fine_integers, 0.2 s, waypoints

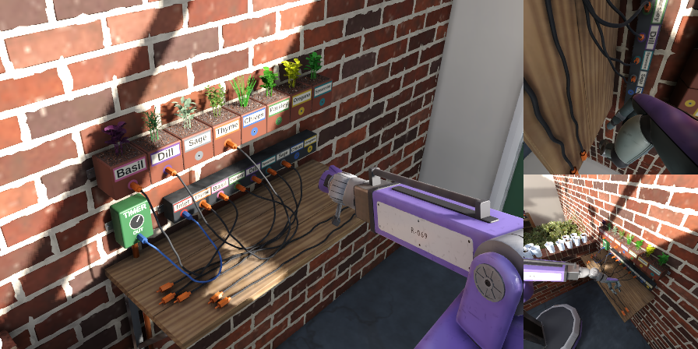R 618 -355 72, -4 -82 -57, 100 -2 -3, 6, tips 15 30 122, 15 66 123, 6 36 87, -9 32 78, -18 32 70. Base. Camera -41 697 878, 58 -62 -53, -73 -68 0
61754,-35459,7173,16553,16477,-9000,637,1477,2969,12170,1518,6601,12271,603,3610,8653,-852,3152,7770,-1847,3186,7004,0,0,0

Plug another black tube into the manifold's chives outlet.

61769,-35382,7231,16558,16483,-8994,629,1447,2931,12187,1473,6591,12263,582,3588,8650,-858,3143,7744,-1820,3187,7066,-305,-2385,1
